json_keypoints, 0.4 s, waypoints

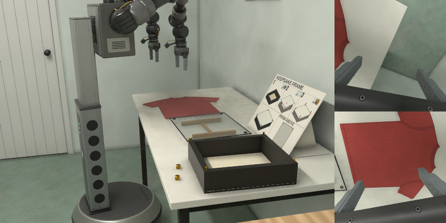R 458 -19 253, 0 0 -100, 0 100 0, 110. L 433 412 245, 0 0 -100, 0 100 0, 110. Base. Camera -379 -2004 639, 33 90 -29, 93 -36 -4
{"right": {"points": [458.2, -18.6, 373.5, 457.9, -83.6, 253.5, 457.9, 46.4, 253.5]}, "left": {"points": [432.9, 412.4, 364.9, 432.5, 477.4, 244.9, 432.6, 347.4, 244.9]}, "base": [0.0, 0.0, 0.000]}

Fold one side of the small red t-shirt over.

{"right": {"points": [456.4, -17.8, 374.0, 456.5, -82.8, 254.0, 456.4, 47.2, 254.0]}, "left": {"points": [430.7, 413.5, 365.6, 430.6, 478.5, 245.6, 430.8, 348.5, 245.6]}, "base": [34.3, -2.0, -0.118]}
